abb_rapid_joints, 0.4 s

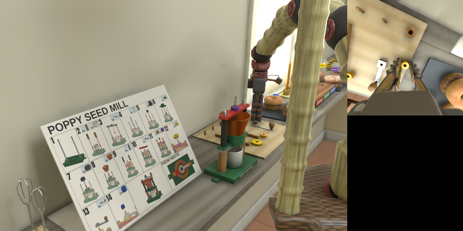R joints -7 51 20 53 0 56 -73, 794 103 29, 0 0 -100, 98 -18 0, 22. Torso joints 249. Base. Camera -594 388 564, 93 5 -36, 5 -100 -1
MoveAbsJ [-7.5,50.5,20.3,53.0,0.3,56.0,-72.5], vmax, fine, tool0;
g_MoveTo 22.2;
Set_torso [249.1];
Set_base [0.0,0.0,0.0];

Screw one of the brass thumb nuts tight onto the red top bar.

MoveAbsJ [-7.5,50.2,20.4,53.3,0.3,55.8,-72.5], vmax, fine, tool0;
g_MoveTo 13.6;
Set_base [-0.1,0.1,0.0];
